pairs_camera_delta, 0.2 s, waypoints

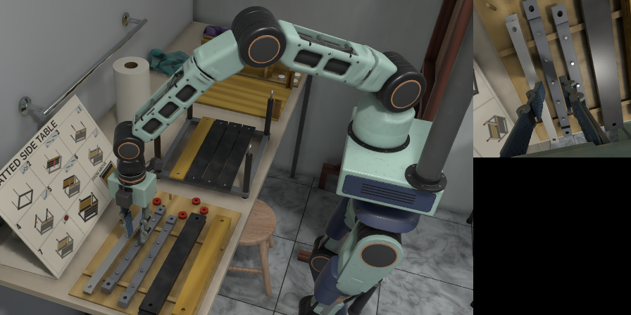R -247 182 1296, -6 78 63, 94 26 -23, 30. Camera 1049, 7 -77 -63

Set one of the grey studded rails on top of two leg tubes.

position x=-1 y=+7 z=+6 rotation rx=-0.2 ry=-0.4 rz=-0.3 grip=-5
